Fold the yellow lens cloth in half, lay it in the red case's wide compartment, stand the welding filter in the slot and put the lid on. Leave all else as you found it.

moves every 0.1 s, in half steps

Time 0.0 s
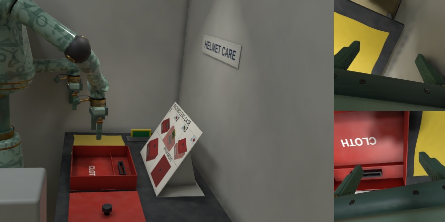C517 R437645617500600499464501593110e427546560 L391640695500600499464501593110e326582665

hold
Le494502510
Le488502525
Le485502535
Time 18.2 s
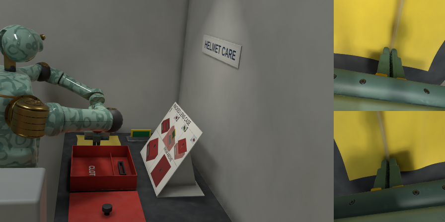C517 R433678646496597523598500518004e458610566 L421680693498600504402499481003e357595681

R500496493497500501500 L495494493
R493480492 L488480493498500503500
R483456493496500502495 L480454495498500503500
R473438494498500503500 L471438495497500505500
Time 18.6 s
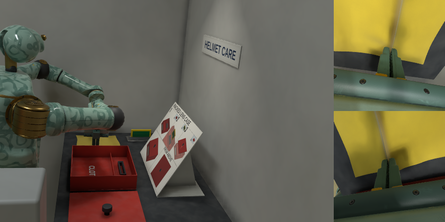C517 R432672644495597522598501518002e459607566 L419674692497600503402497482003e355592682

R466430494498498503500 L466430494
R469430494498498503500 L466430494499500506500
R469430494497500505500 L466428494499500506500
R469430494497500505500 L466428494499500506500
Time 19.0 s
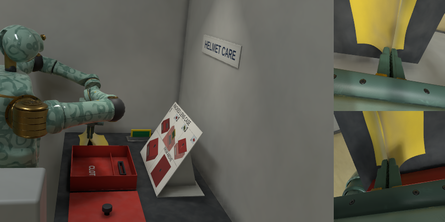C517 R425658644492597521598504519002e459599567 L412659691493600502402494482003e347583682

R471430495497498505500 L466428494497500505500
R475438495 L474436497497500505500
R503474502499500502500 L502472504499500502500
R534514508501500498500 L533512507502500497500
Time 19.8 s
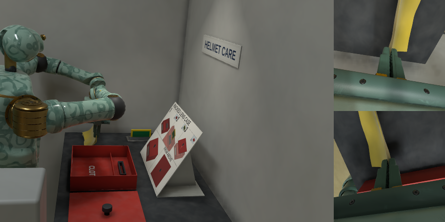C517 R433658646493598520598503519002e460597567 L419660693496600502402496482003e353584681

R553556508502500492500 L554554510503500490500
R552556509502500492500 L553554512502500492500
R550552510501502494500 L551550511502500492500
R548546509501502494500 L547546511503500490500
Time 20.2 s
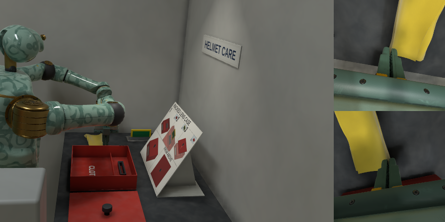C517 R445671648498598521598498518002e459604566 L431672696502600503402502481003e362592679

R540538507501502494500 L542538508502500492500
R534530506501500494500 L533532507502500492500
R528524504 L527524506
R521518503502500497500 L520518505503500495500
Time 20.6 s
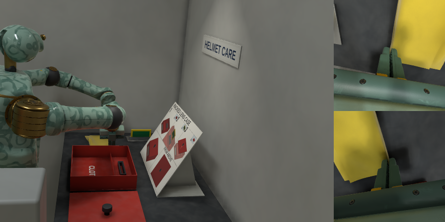C517 R451677649501598521598495518002e458607567 L437678697506600503402506482003e369598676

R511512502 L512510503
hold
hold
hold
R494492499 L491488499
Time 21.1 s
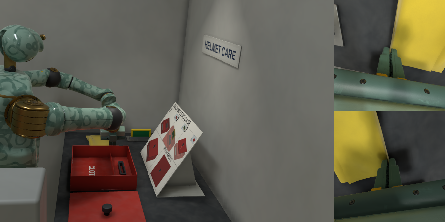C517 R452678649502597522598494518002e458608567 L439679697507600504402508482003e370599675

R481480496 L480476498499500502500
R463460492500500500500 L464456495499500506500
R446442490499500502500 L451440493498500508500
R438432487498500503500 L443432490499500509500
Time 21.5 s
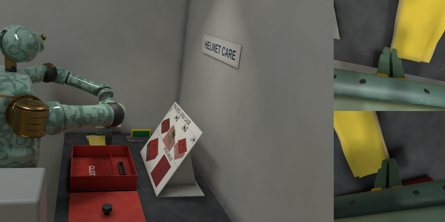C517 R446670648502597523598494518002e459603566 L433671696504600504402505482003e363593679

R436432486498500503500 L440430491499500509500
R438432487500500504500 L440430491499500509500
R441430487e498466503 L442428492497500510500
R445424487 L447424492497500510500
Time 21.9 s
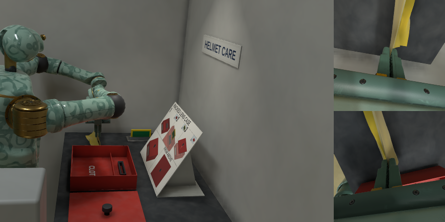C517 R433656646500597523598496518002e459595567 L421657695498600503402499482003e353583681

R453420489 L454416492497500512500
R466412492 L465408493499500513500
R476406489499498497500 L474404489496498514500
R488412472499492497500 L479410469496492514500
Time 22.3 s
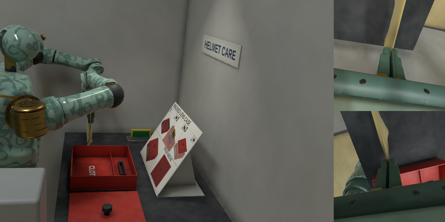C517 R426638645500597523598495518002e457584567 L414639693490600501402491482003e348573680

R499428453499486495500 L477424443496486511500
R507456432499480497500 L475454414497478510500
R514482420499474497500 L474480397496474507500
R517496415498472499500 L474496388497472505500e481494501
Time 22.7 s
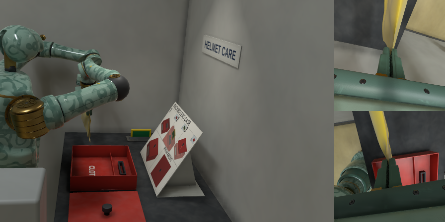C517 R426628632500597524595492531002e464577558 L408629678484599497406484469003e345567678

R518498413498472499500 L474500386495470504500e488496500
R516500412500472500500 L473500383495470504500
R516500412500470500500 L475498384495472504500
R516500412498470499500 L475498384495472504500
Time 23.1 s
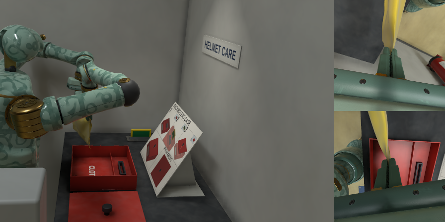C517 R429628614496597523587492549002e474577543 L403629655483598493415481451003e343567679

R515500414499472497500 L474500386495470504500
R515502418501472498500 L473500390494472506500
R513500425500474500500 L476500398494474506500
R512500442500480500500 L483500421497480505500
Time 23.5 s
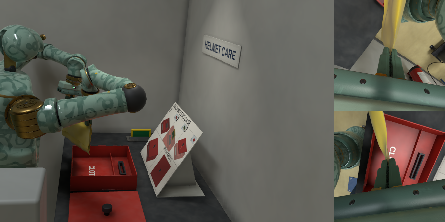C517 R432628599493597523577490563002e480577528 L398629636481597488425478437003e347568679

R508500463500488500500 L489500450498488503500
R503500483500494500500 L493500475497494501500
L496500491
hold
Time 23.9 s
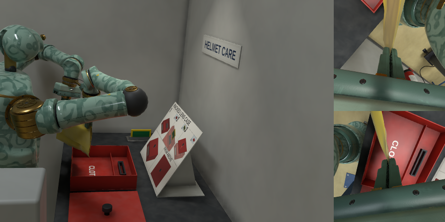C517 R433628593492597523572490569002e481578522 L396629627481597486431476432003e349569678

L500498500499500502500
hold
hold
L498500499
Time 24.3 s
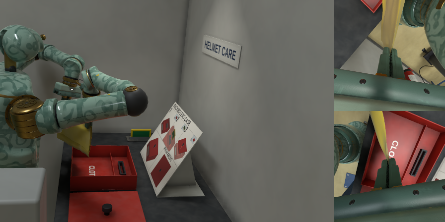C517 R433628593492597523572490569002e481578522 L396629627480597485431475432003e349569678

B500501497
B499503488
B498507475
B498512460
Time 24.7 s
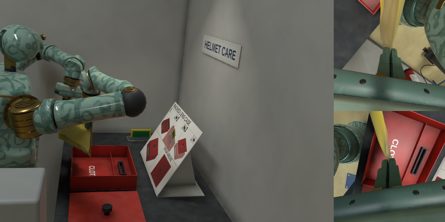C517 R434628591492597523574490567002e479578519 L398629626480597486429475434003e352569679

B497516447
B497519436
B496521429
B496523424
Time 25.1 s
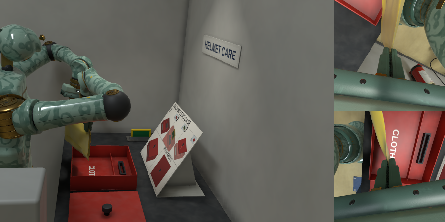C517 R435628582496597524584490553002e467578503 L405629623477597490419475447003e370569683

B496523422
B497523423
B497521428
B497519436
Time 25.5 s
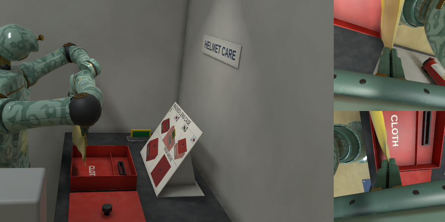C517 R434628570502597524594490533002e448578487 L414629617476597495409475466003e393569683

B497516446
L498498499 B497513457
B498508471
B499504486
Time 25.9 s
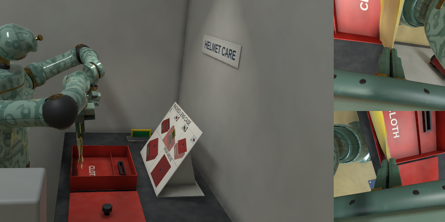C517 R432628564505597524597490521002e435578479 L418629612475597498405475479003e406569681

hold
hold
hold
hold
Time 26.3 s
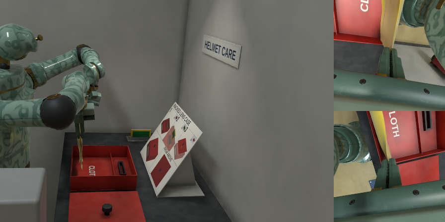C517 R432628563505597524597490520002e435578479 L419629612475597498405475479003e407569681

hold
hold
hold
R494512499 L494512499
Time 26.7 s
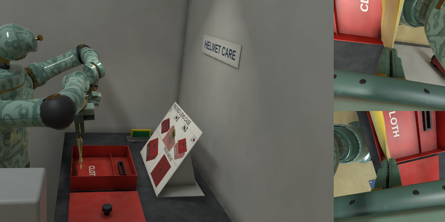C517 R432628563505597524597490520002e435578479 L419629612475597498405475479003e407569681

R487526499 L488526497
R479542497 L481544496
R476552498501500503500 L480556498
R497562501 L497564501501500498500
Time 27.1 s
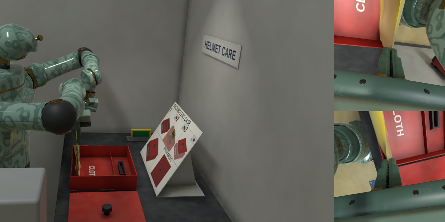C517 R429635563505597524597490520002e436582479 L416635612475597498405475479003e408573681

R522566506 L524568507500500496500
R544566512499500502500 L547566511501500494500
R555564513499500502500 L557564514501500494500
R557562514 L557562514501500494500
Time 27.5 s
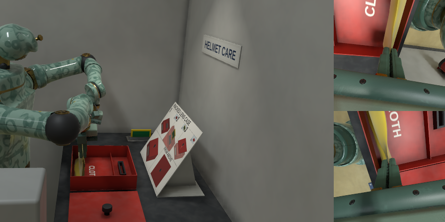C517 R436650565502597523598493521002e437590481 L423651614478598499405478479003e411580680

R555560513502500501500 L555560513502500492500
R550558513 L551558511502500492500
R549558512499500502500 L549558512501500494500
R549556512 L549556512501500494500
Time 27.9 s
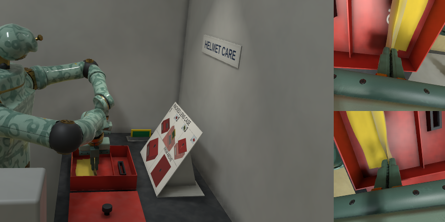C517 R447663567501597523598494521002e439598484 L434664616482598500404482479003e415586678

R547554511500500500500 L546554513501500494500
R541548510502500501500 L541546510502500492500
R534540508501500503500 L534538508501500491500
R527528506 L527530506501500491500
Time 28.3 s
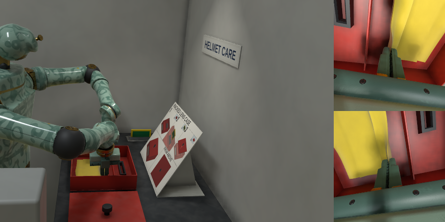C517 R455672569500597523598495521002e440604488 L442673618486599501403486479003e417591676

R518520506 L518522506501500494500
R508514502 L511510502
R503504499500500500500
L500498500501500498500
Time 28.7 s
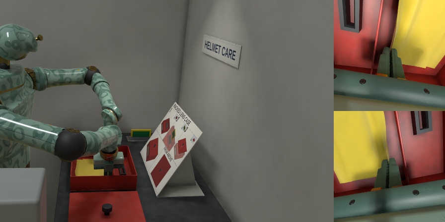C517 R459676570499597523598496521002e440605490 L446677618489599501403490478003e418593675

hold
hold
R500500500500500500516 L498500499500500500516
hold
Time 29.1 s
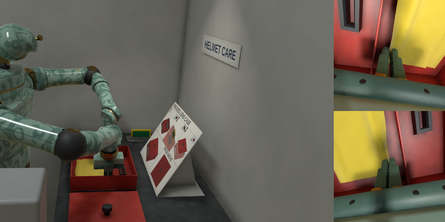C517 R458676570499597523598496521002e440605490 L446677619490599502403490478005e418593675

hold
L500498500
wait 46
R497498501 L498496499
R497486501 L498486499
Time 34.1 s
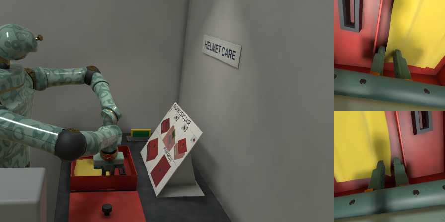C517 R458676570499597523598496521018e440605490 L445677618489599502403490478019e418592675

R500470500 L498470499
R500444500 L498444499499500497500
R500424500499500502500 L497424501
R500412500 L497412501499500497500
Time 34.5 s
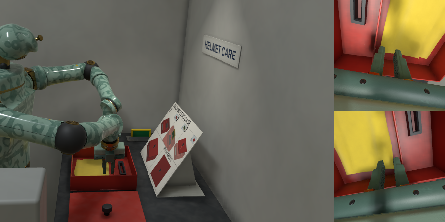C517 R459663570498597523598497521018e440599489 L445664619491600501403492478019e416587677

R500414496497498501504 L501414505501496498500e485448505
R502430480497494498500 L511428529502484497500e474454517
R506450462495488497505 L524446558502468497503
R508476447495480497500 L536472581503454495500
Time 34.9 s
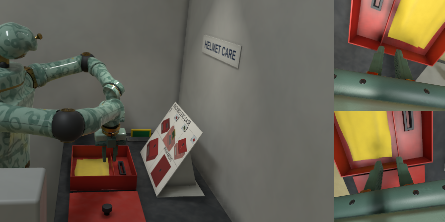C517 R459650565499598520596496527027e439589486 L449651626494600501407494464022e411578681

R509502436493476496505 L540496595503448495500
R514510432491476495500 L546504600503444495500
R511510433491476495506 L545504602503444495500
R508510433491476495500 L542504603503444495500
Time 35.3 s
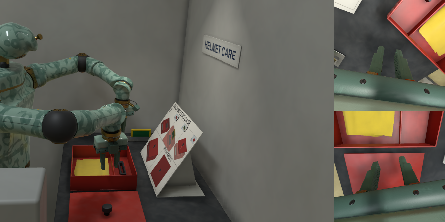C517 R462652551499599515590495544038e436587478 L459652647496600501428498430022e404580687

R511510433491476495505 L542506600502444492504
R511508433491476495500 L543506601502442492500
R509510432492476498505 L543506601501442494504
R509510432492476498500 L542504603501444494500
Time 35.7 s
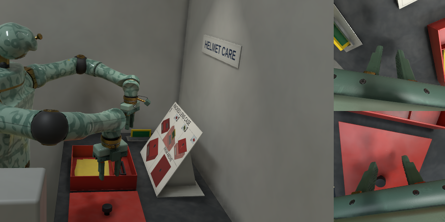C517 R464654537499600509580495559048e432586470 L468653668500600501463501407027e401583691

R511510433492478498505 L541504602501444494500
R511510433490476497500 L542504600500444493500
R511508433490476497505 L543504598500444493500
R510508434492478498500 L542506596499448495500
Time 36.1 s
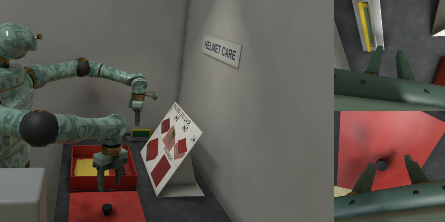C517 R466656523500600503569498572058e428585463 L477654688503600501502501400027e403586690

R509508440494480499500 L537506588499452495503
R506506457494484499500 L528502564499464495500
R504504472496490500500 L518500540500476496500
L510500519
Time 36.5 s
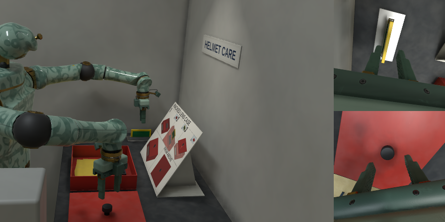C517 R467658515500600500562500579058e425584460 L482655700505600501524500403030e408590685

R500500496
hold
hold
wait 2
L500508500
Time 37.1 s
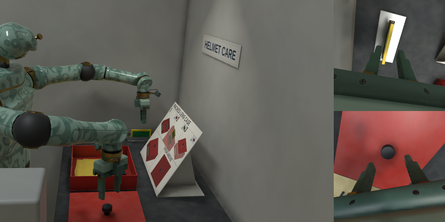C517 R467658515500600500562500579058e425584459 L483655701506600502525500403030e409590685

L501520503
L502538504
L502550504500498500500
L503554502
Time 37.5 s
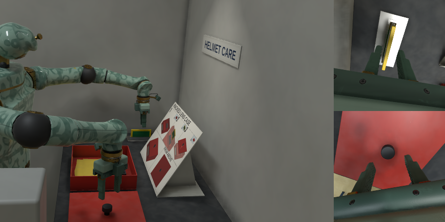C517 R467658515500600500562500579058e425584459 L483662701506600502526500403030e411594683

L502548501
L502536501
L500524500
L500512500
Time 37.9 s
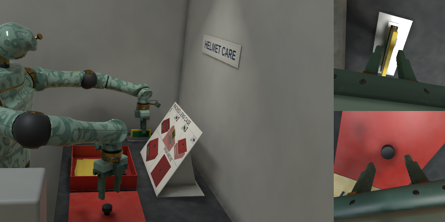C517 R467658515500600500562500579058e425584459 L483670702506600502526500403030e412599681

hold
hold
hold
L500498500500500500470
hold
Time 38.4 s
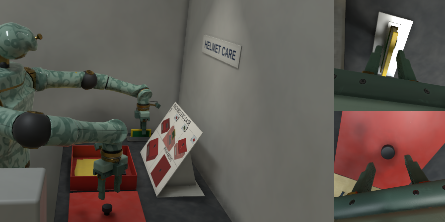C517 R467658515500600500562500579058e425584459 L484671702506600502526500403030e413599681

L498500499
hold
hold
hold
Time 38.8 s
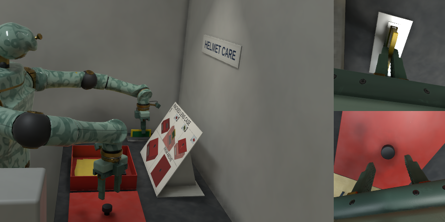C517 R467658515500600500562500579058e425584459 L484671702506600502526500403007e412599681

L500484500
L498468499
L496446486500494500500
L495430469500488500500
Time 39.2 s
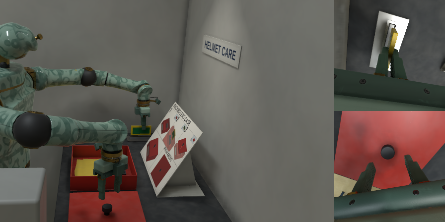C517 R467658515500600500562500579058e425584459 L483663700506600502529500404007e411596683

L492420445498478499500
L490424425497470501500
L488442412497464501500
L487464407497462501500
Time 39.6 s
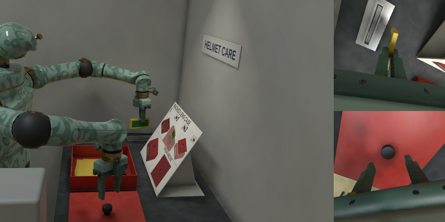C517 R467658515500600500562500579058e425584459 L482651687506600503546500411007e407586686

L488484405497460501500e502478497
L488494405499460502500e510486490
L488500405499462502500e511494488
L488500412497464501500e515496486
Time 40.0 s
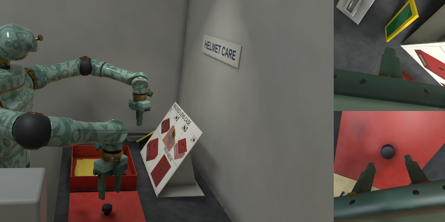C517 R467658514500600500562500579058e425585459 L479649665504600504571500429000e407583685

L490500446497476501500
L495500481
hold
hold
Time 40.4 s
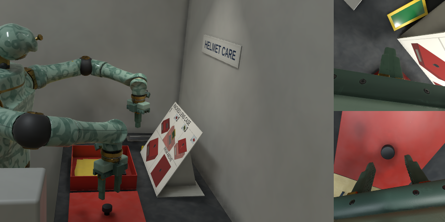C517 R467658515500600500562500579058e425585459 L478649661503600504576500435000e409583684

L500502500500504500510
L501506503500510500512
L505512507502522501500
L507518511501530503511
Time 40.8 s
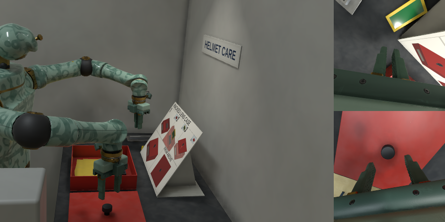C517 R467658515500600500562500579058e425585459 L479651662503600504569501427023e409583684

L510522510499536502500
L511522513499536502510
L511522513501538503500
L509524512501538503510
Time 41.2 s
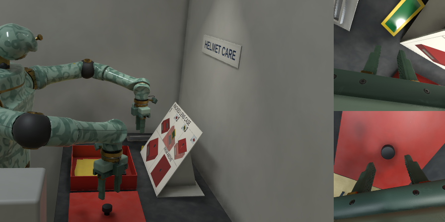C517 R467658515500600500562500579058e425585459 L481656664502600502547501412043e411586682

L510524510499538502500
L509522512499538502511
L509522512499538502500
L511522513500538500509
